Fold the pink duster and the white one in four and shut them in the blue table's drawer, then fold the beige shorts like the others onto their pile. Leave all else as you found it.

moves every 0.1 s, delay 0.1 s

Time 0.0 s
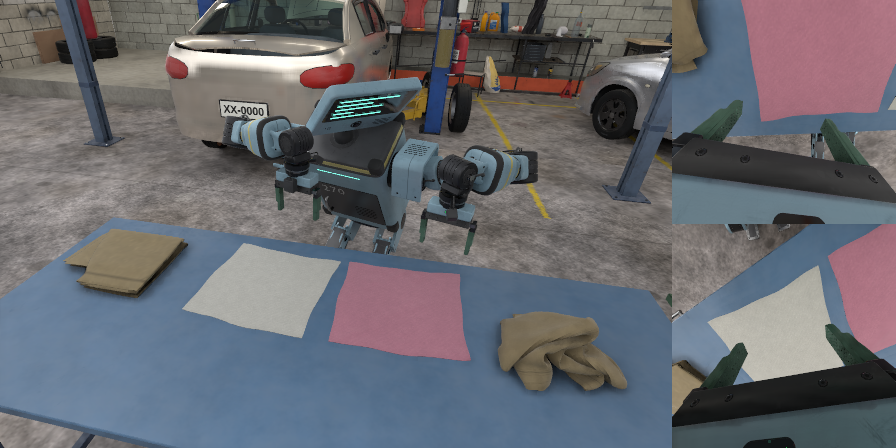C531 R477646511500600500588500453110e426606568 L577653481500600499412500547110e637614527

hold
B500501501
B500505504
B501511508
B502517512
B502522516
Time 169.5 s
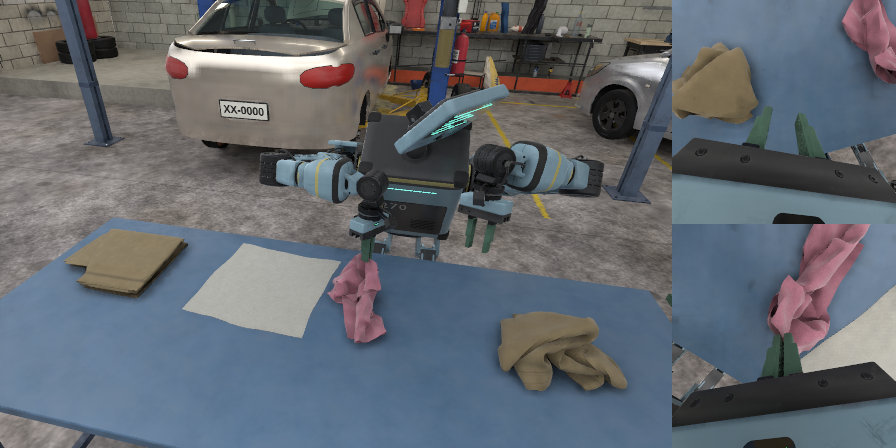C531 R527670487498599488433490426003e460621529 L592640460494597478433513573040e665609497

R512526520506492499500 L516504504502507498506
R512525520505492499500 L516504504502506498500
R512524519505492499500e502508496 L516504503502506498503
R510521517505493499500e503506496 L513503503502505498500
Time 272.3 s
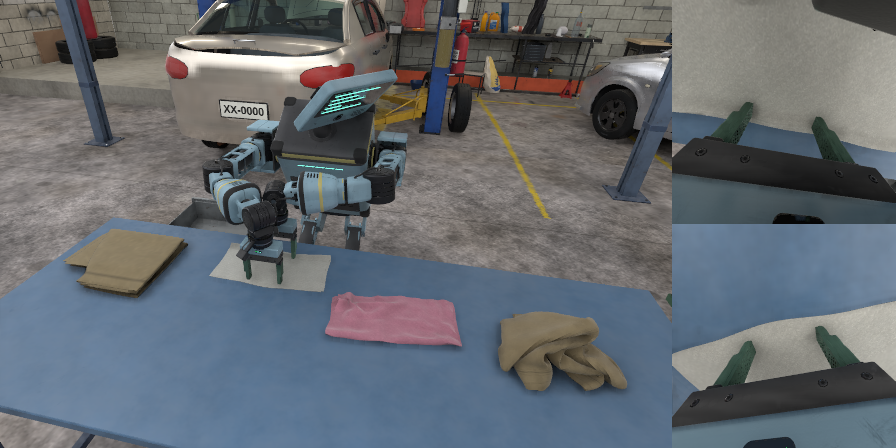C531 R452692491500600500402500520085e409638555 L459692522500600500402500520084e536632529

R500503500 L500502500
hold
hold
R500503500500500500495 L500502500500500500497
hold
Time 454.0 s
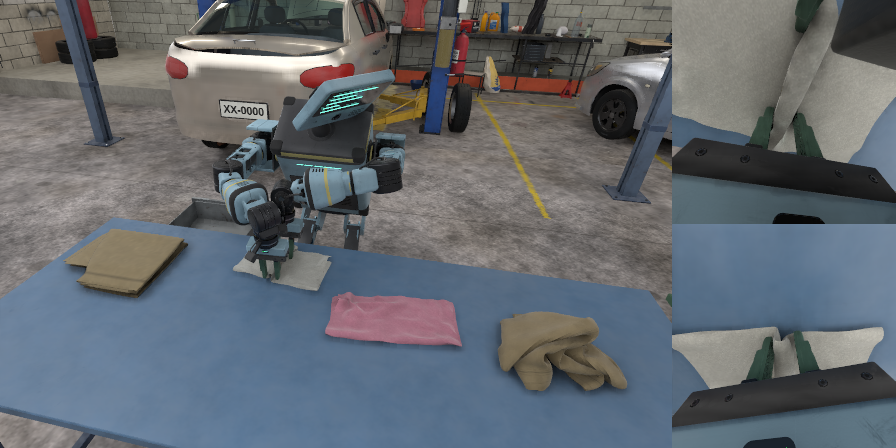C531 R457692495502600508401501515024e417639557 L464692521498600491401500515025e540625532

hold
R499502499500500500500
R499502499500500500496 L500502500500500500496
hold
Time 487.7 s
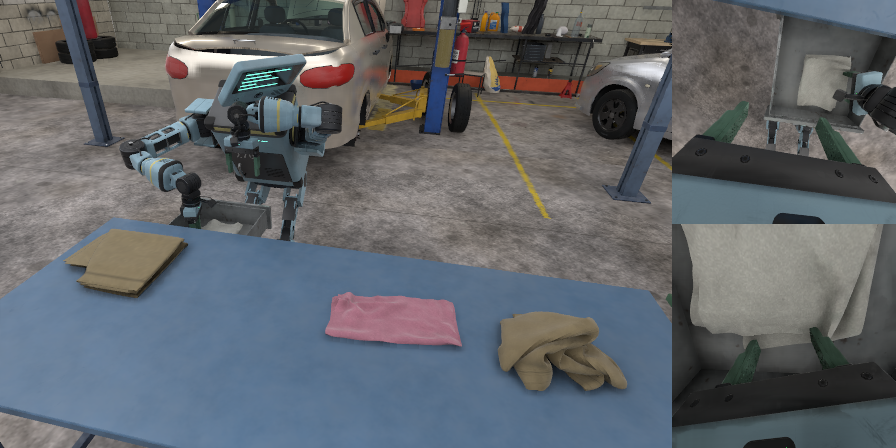C531 R365722601500600496511496401070e301656643 L420653596499600495404501527095e497605608

hold
hold
R499503499500501501503
R499503498500502500507
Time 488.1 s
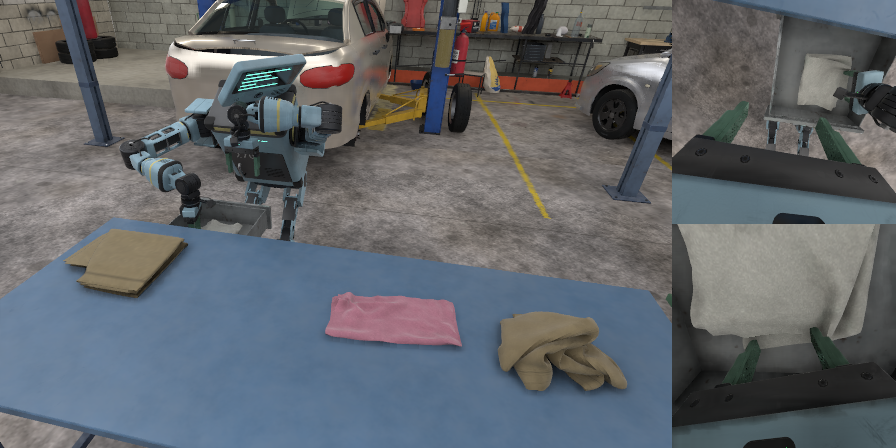C531 R365722601500600497508497400070e301656643 L420653596499600495404501527095e497605608

R498503498500503500500
R498503498500503500504
R499503497
R499503498500502500504
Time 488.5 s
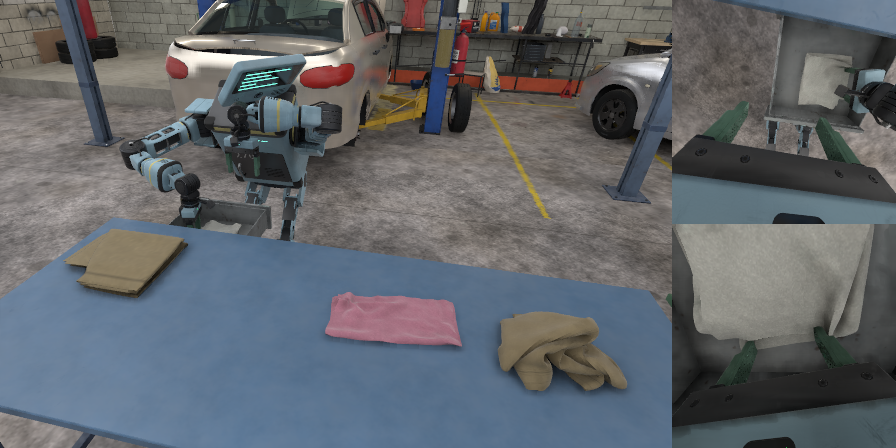C531 R365722600500600497505497400081e301656643 L420653596499600495404501527095e497605608

R498503498500502500500
R498503498500503500504
hold
R499503498500502500500
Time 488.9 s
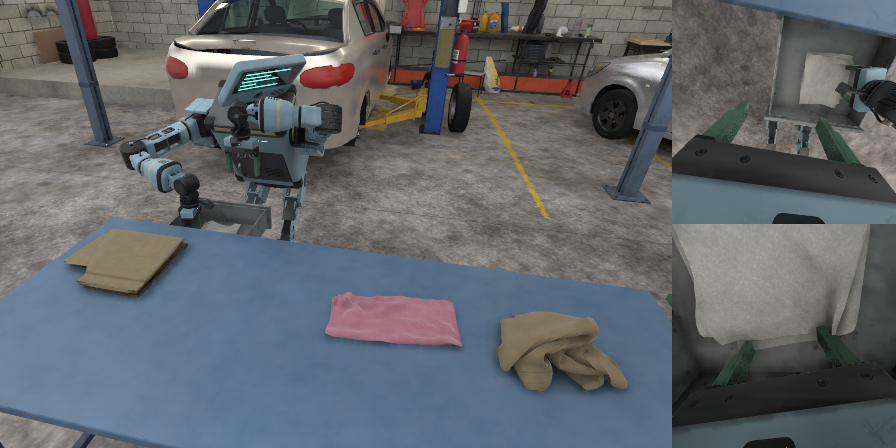C531 R365722599500600497502497400088e301656643 L420653596499600495404501527095e497605608

hold
hold
hold
hold
R499498500
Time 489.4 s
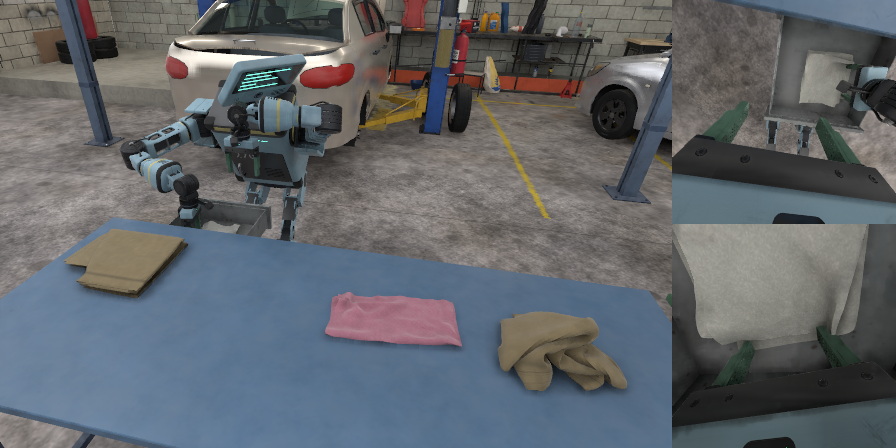C531 R365722598500600497501497400088e301656643 L420653596499600495404501527095e497605608

R499491500 L499500499
R500480499 L498500499
R500469499500501500500e499482498 L498500499
R500462500500505500500e499478498 L498500499
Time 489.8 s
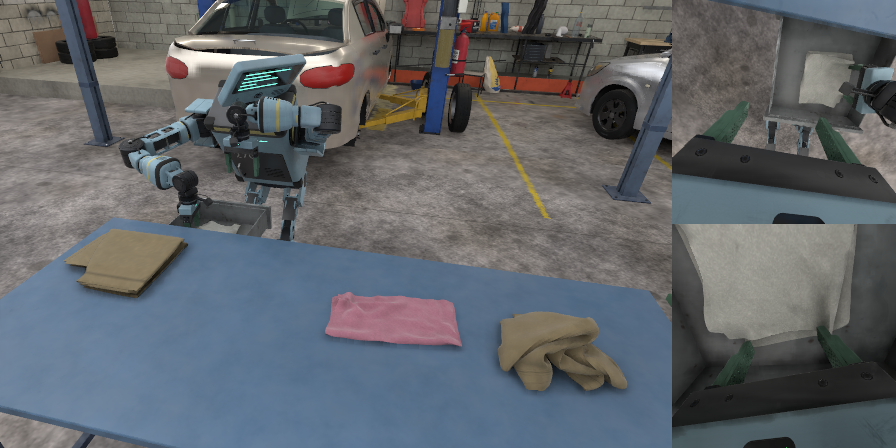C531 R364714598500600497500497400088e301652643 L419653596499600495404501527095e496605608

R500459499500509500500 L497501498
R501460497501513500500 L497501498
R501463495502517500503 L497500498
R502466492501519500500 L496500498
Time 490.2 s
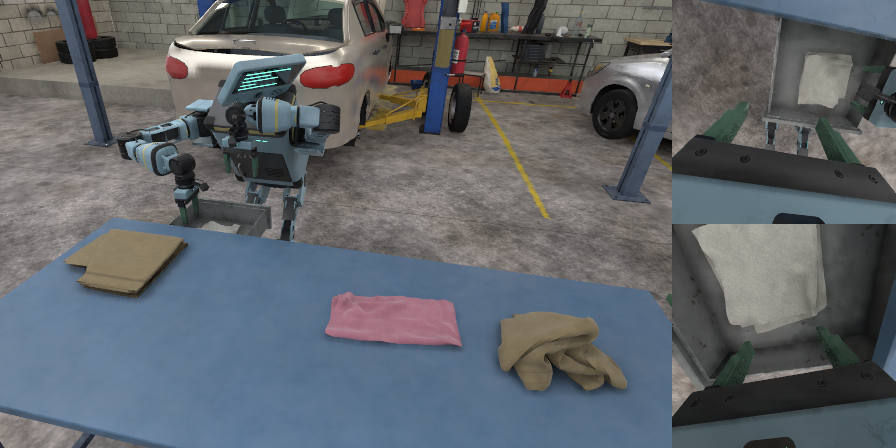C531 R365697597499600498481498402091e301643642 L418653595499600495404501527095e495605608

R501468491501519499500 L496500498
R501470490501519499500 L497500498
R501473490501518500500 L497500498
R501475490501518500500 L497500498
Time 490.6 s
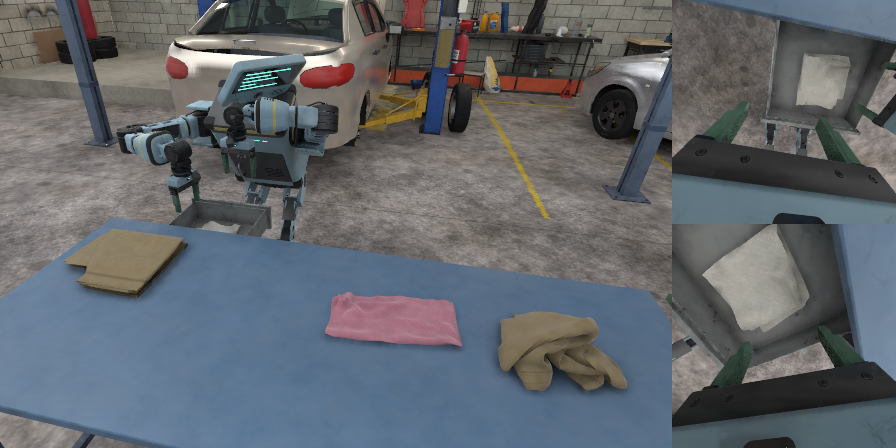C531 R365685594500600499457499409091e303639640 L417653594499600495404501527095e494605607

R500476490500519500500 L497500498
R499477491500519500500 L496500498500501500500
R499477491500518500500e506485497 L496500498
R499478490500519500500e507484497 L496500498
